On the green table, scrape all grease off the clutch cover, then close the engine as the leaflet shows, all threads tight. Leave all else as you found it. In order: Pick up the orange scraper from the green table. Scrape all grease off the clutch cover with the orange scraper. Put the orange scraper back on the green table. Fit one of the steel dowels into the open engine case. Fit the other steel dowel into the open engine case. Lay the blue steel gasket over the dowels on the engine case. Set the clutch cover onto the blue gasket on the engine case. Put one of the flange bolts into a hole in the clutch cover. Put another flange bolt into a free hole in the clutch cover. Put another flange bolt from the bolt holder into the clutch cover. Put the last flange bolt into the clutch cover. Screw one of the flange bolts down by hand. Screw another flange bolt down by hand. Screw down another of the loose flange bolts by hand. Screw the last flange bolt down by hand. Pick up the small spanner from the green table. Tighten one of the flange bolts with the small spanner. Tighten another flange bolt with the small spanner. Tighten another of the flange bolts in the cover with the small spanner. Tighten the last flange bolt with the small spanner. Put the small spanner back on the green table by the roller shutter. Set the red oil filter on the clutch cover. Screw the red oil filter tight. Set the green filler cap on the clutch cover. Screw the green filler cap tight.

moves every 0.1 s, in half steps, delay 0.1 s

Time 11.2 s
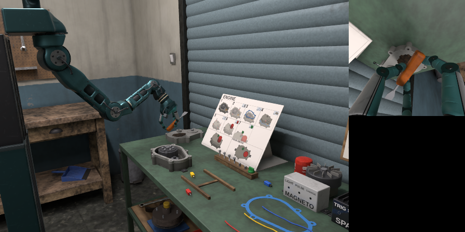C514 R496601620524591535427493568050t500489654i539522653m461522653e422568571

R518500507518532497500
R518500507518532497500
R516500507520530497500
R516502507520530497500
R516500507520532497500
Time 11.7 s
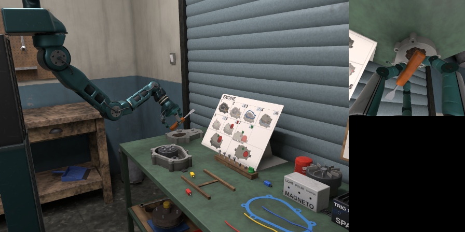C514 R500601622536584541447483583050t500489654i539522653m461522653e422568571

R516500507522530497500
R514500507522530499500
R514500507522530499500
R514498509524528499500
R514498507524528499500
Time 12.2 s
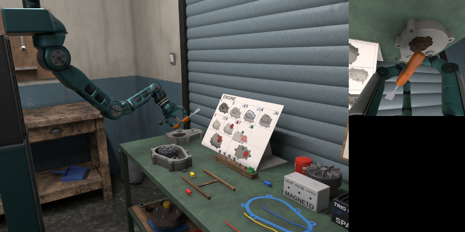C514 R505601624550574545471466589050t500489654i539522653m461522653e423567572

R512498507524528499500
R510498508524528499500
R510498508524528499500
R510496508524528501500
R510496508526528501500
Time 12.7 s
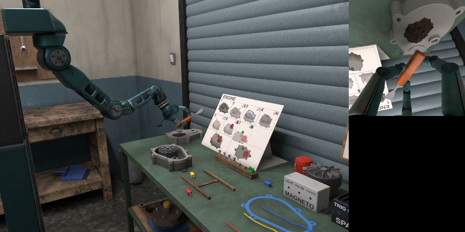C514 R509600626563563545494446584050t500489654i539522653m461522653e423567572

R510496508526528501500
R508494508526526501500
R508492510526526501500
R508492508526526501500
R506492508526526503500
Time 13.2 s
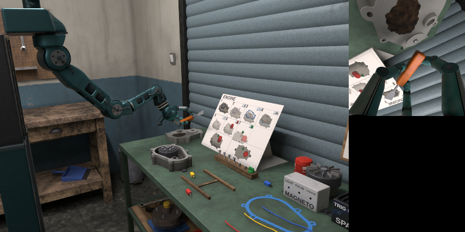C514 R512599629574553541514427567050t500489654i539522653m461522653e423566573

R506492508526526503500
R506492508526524503500
R506492508526524503500
R504490508528524503500
R504488510528524503500
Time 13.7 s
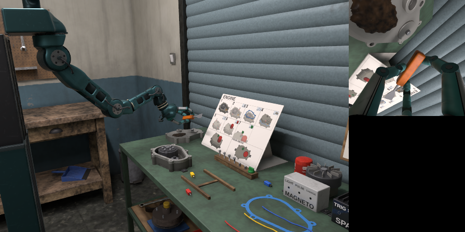C514 R514596630582545535529414542050t500489654i539522653m461522653e423565574

R504488508528524505500
R504488508528524505500
R504488508528524505500
R502488510528524505500
R502486510528522505500
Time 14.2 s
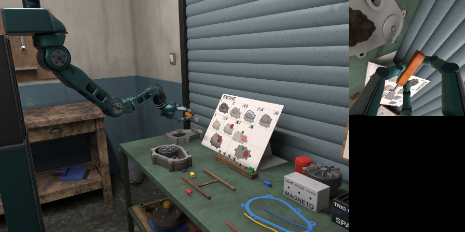C514 R515593632588540526539408510050t500489654i539522653m461522653e424564575

R502488508528522505500
R502486506528522505500
R502486508528522505500
R502486508530522505500
R502488508530520505500
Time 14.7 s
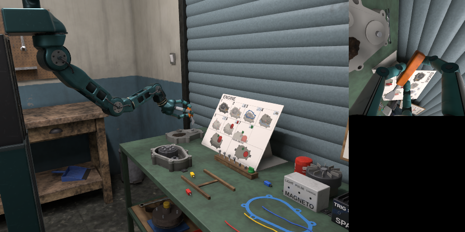C514 R516589635591538516541413473050t500489654i539522653m461522653e424564576

R502488508530520507500
R502486506530520507500
R502486506530520507500
R500486508530520507500
R502486508530520507500
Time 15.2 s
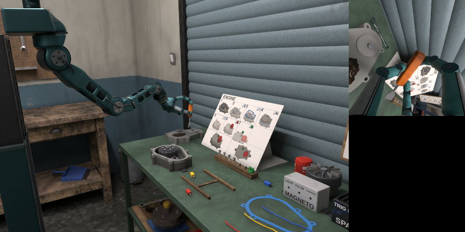C514 R517586636591540510538426445050t500489654i539522653m461522653e424563576

R502488508530518507500
R502488506532518506500
R500488506532518506500
R500490504532518506500
R500492506532516508500
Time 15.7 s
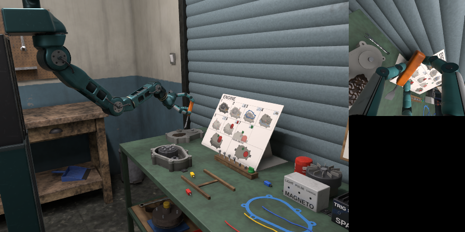C514 R517583638590543506530448420050t500489654i539522653m461522653e424563576

R500494504530516509500
R500494504530516509500
R500498504532516508500
R500500502532516508500
R500502502533514510500
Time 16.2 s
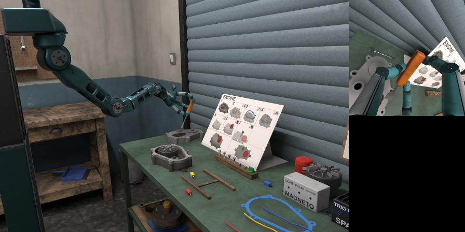C514 R517582639587549506520477405050t500489654i539522653m461522653e423564575

R500502502531514511500
R500512500522510507500
R498520500514506503500
R498516500
hold
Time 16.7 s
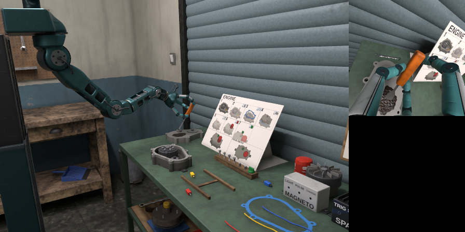C514 R517585640584553509511499401050t500489654i539522653m461522653e422566573

R500498500500500500500
hold
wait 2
R529506517
R556516531
R557530529
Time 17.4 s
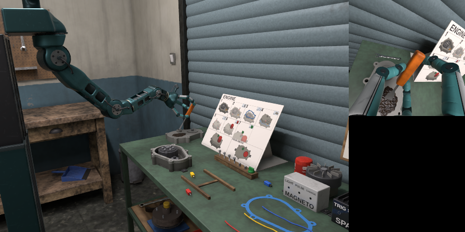C514 R519586641585553509511499401050t500489654i539522653m461523653e424564574

R541542520
R520536509
R500524500500500500500
R468512496
R439510491
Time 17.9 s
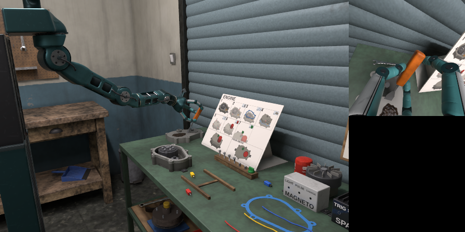C514 R528593646585552508511499401050t500489654i539523653m461522652e432552580

R427508490
R423508490
R423508488
R435506489
R488494497
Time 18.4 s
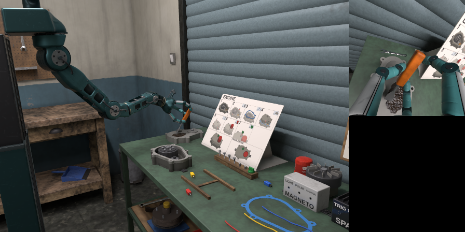C514 R509594643585553509511499401050t500489654i539523653m461522652e416571572

R542486504
R574488500
R580498494
R578502490
R570502491
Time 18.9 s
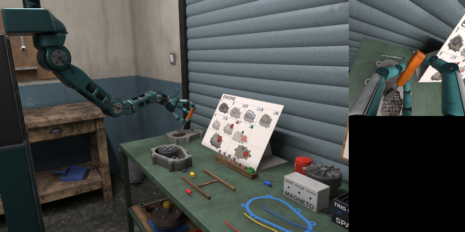C514 R520592643584553508511498401050t500489654i539523653m461523653e425563575

R542508492
R508514496
R468514496
R432508493
R415506490
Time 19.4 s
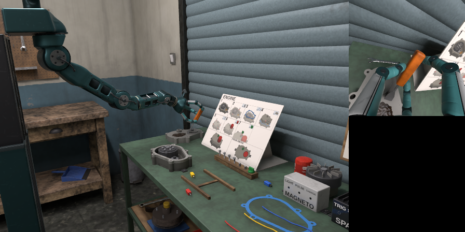C514 R528594641585553508511499401050t500489654i539523653m461522652e430558576

R413506488
R415506486
R427504490
R486494499
R548484504
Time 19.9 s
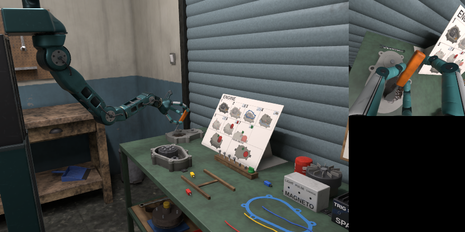C514 R506594638584553509511499401051t500489654i539523653m461523653e414573569

R580486502
R580498494
R578502490
R570502491
R542508494
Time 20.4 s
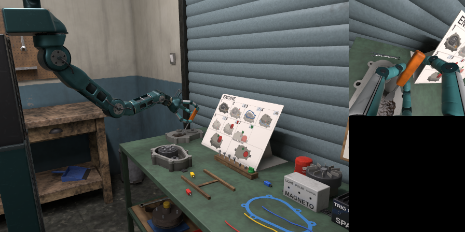C514 R524592638584553508511498401051t500489654i539523653m461523653e426563573

R508516496
R468512496
R438506493
R421506490
R417506488
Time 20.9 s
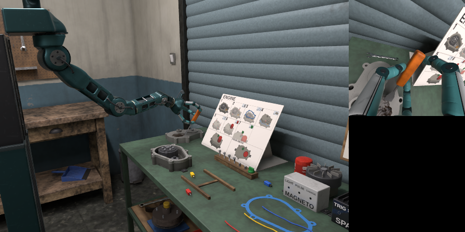C514 R524594636585553508511499401051t500489654i539523653m461523653e426565572

R419506488
R431504489
R486494499
R544484504
R572486500
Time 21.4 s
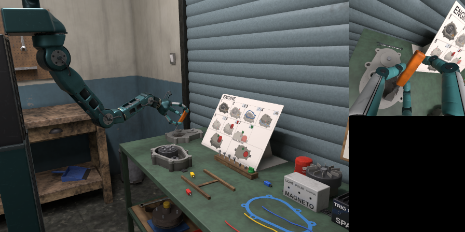C514 R509593634584553509511499401051t500489654i539523653m461523653e417572568

R570498495
R566502489
R557502487
R536508492
R508514498
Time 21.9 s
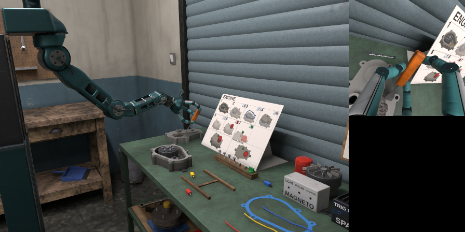C514 R526592632584553508511498401051t500489654i539523653m461523653e427565570

R474512497
R448508495
R435506491
R435506491
R435506491
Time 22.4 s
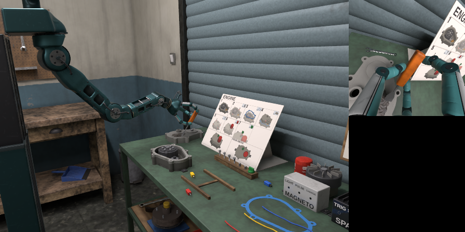C514 R519594631585553509511499401051t500489654i539523653m461523653e421570567

R444506493
R488494499
R536484508
R562486533
R563496557
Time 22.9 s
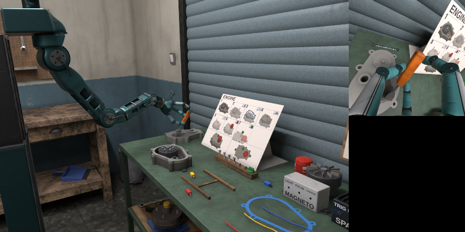C514 R513592631584553508511498401051t500489654i539523653m461523653e417573566

R555502561
R547500558
R534504546
R517510523
R492516504
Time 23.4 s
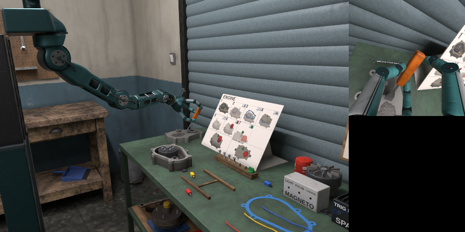C514 R528592645585553508510498401051t500490654i539523653m461523653e431554579

R460510496
R433506491
R423506490
R423506490
R425506490
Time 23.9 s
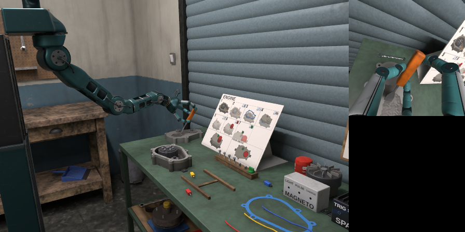C514 R517594644584553509511499401051t500490654i539523653m461523653e423564576

R448500493
R504490500
R544484504
R536486504
R510496502
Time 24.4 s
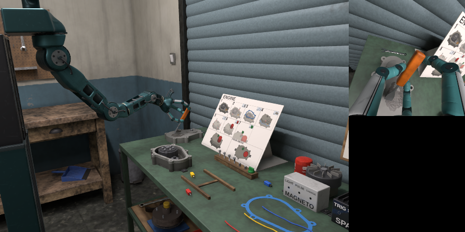C514 R512592643585553508511498401051t500490654i539523653m461523653e419568574

hold
hold
hold
R534502496
R566504493
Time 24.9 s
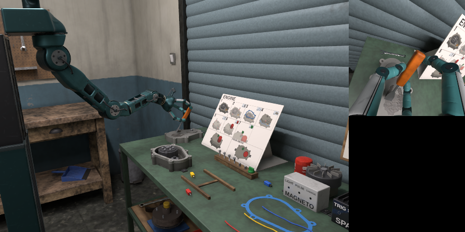C514 R513591643584553508511499401051t500490654i539523653m461523653e420567574

R580504490
R574506490
R544508492
R508514496
R464512496
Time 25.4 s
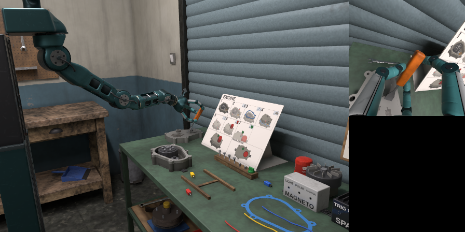C514 R530593641585553508510498401051t500490654i539523653m461523653e432555577

R432508493
R415506488
R413506488
R415506488
R427504490
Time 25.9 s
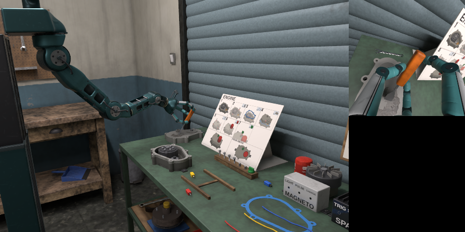C514 R514594639585553509511499401051t500490654i539523653m461523653e420569572

R486494497
R548484504
R580486502
R582498494
R578502490
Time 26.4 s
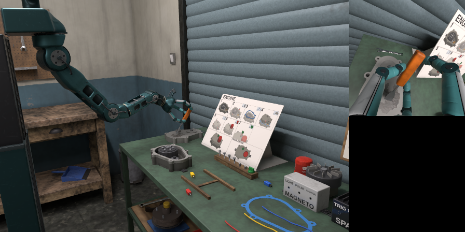C514 R515592639584553508511498401051t500490654i539523653m461523653e420568572

R570500491
R542508494
R508516496
R468514496
R438506493
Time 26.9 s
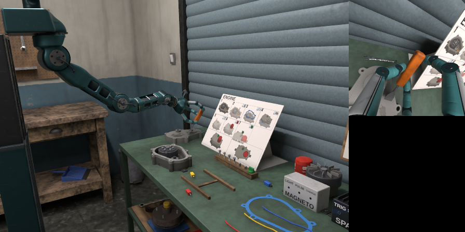C514 R529594636585553508511499401051t500490654i539523653m461523653e430560573

R419506490
R417506488
R419506488
R431504491
R486492499
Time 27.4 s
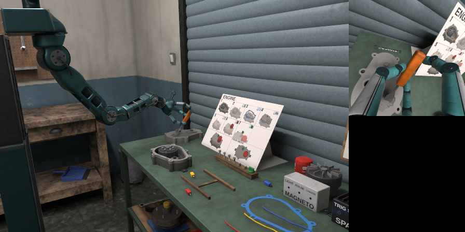C514 R511594634585553509511499401051t500490654i539523653m461523653e416573567

R544484504
R572486500
R570498495
R566502489
R559502487
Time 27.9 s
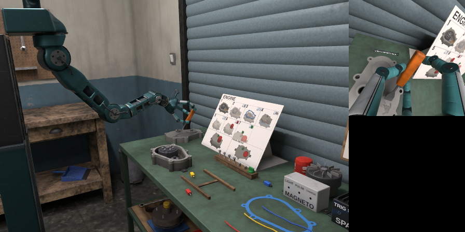C514 R519592634584553508511498401051t500490654i539523653m461523653e422569569

R536508492
R508514498
R474512497
R448506495
R435506491
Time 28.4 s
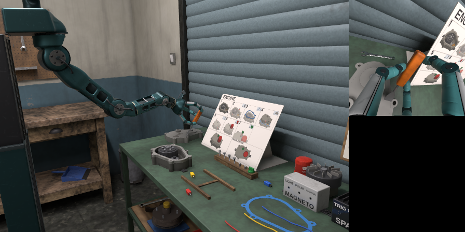C514 R526594632585553508511499401051t500490654i539523653m461523653e426566569

R435506491
R435506491
R442504493
R470492495
R498482500
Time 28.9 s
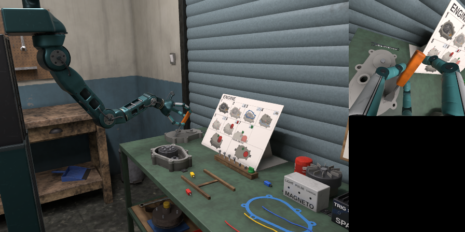C514 R509594630584553509511499401051t500490654i539523653m461523653e414576564

R512470501
R512470495
R509478472
R505490444
R505496432
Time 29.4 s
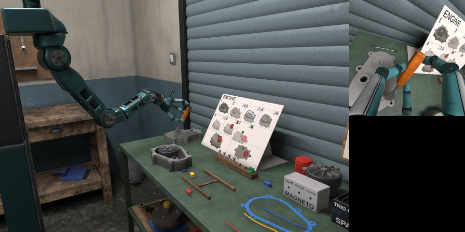C514 R511588628584553508511498401051t500490654i539523653m461523653e416575564

R507498430
R507498430
R507498436
R504498462
R501500486
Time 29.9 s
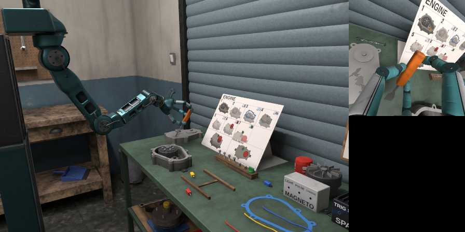C514 R512587609584553509511499401051t500490654i539523653m461523653e413580554

hold
hold
hold
R508500540500492500500
R516500577500482500500
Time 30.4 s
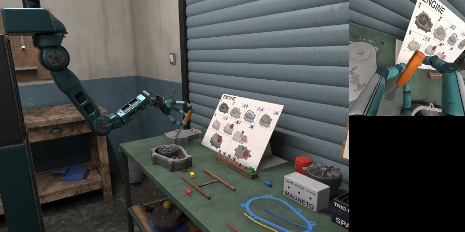C514 R513587607584553508511498401051t500490654i539523653m461523653e413580553

R519500593500476500500
R517502595500476500500
R519502595502476500500
R517502593502474500500
R518500591502476500500
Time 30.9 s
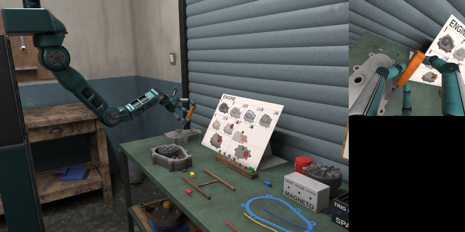C514 R517588631581553524530499405051t500490654i539523653m461523653e423571563

R518502591500476500500
R514516579500478502500
R511530562502484502500
R506532532502490500500
R496524506500496500500
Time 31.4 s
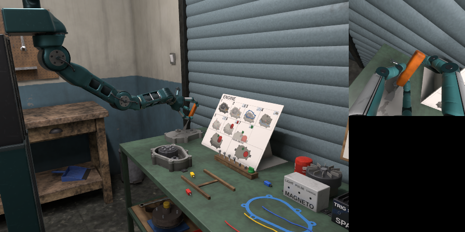C514 R522592654575553540548500412051t500490654i539523653m461523653e435553576

R477514487
R457506476
R446506469
R446506469
R448506468
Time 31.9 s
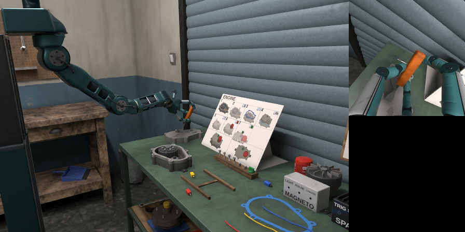C514 R515594650574553541549499413051t500490654i539523653m461523653e428563571

R455504474
R490494494
R531484517
R557486521
R561498515
